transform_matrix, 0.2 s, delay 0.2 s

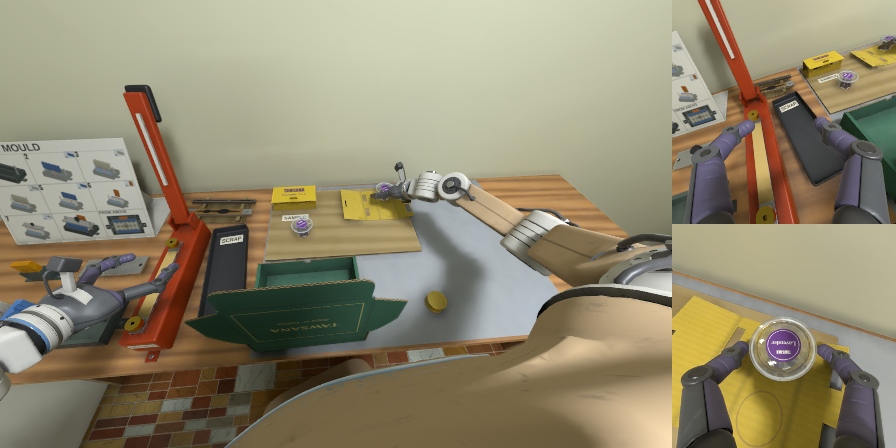R 590 -451 38, 74 -2 -67, -2 -100 1, 80, tips 0 -50 146, 0 47 147. L 440 206 213, 76 -43 -49, -55 -82 -13, 70, tips 0 43 147, 0 -43 147. Base. Camera 90 -32 597, 59 -26 -76, -40 -91 0
right matrix: 0.672 -0.020 0.741 0.590 -0.010 -1.000 -0.018 -0.451 0.741 0.005 -0.672 0.038; gripper: 0.080; thumb: 0.000 -0.050 0.146; index: 0.000 0.047 0.147
left matrix: 0.345 -0.551 0.760 0.440 -0.371 -0.824 -0.429 0.206 0.862 -0.134 -0.489 0.213; gripper: 0.070; thumb: 0.000 0.043 0.147; index: 0.000 -0.043 0.147
base: 0.000 0.000 0.000

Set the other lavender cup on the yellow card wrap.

right matrix: 0.671 -0.020 0.741 0.586 -0.010 -1.000 -0.019 -0.450 0.741 0.005 -0.671 0.043; gripper: 0.082; index: 0.000 0.049 0.147
left matrix: 0.345 -0.551 0.760 0.440 -0.371 -0.824 -0.428 0.206 0.862 -0.134 -0.489 0.213
